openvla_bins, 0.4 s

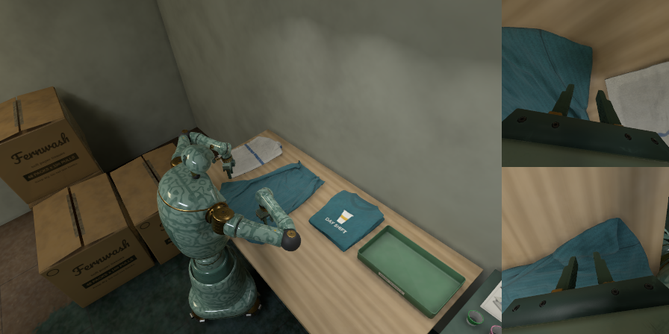R 97 297 1658, 14 73 67, -81 48 -34, 30. L -131 49 1979, 14 76 63, 13 -65 75, 42. Base. Camera 1428, -14 -73 -67

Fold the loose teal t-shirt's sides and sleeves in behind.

127 148 147 127 127 128 69 130 150 144 119 107 111 97 128 128 128
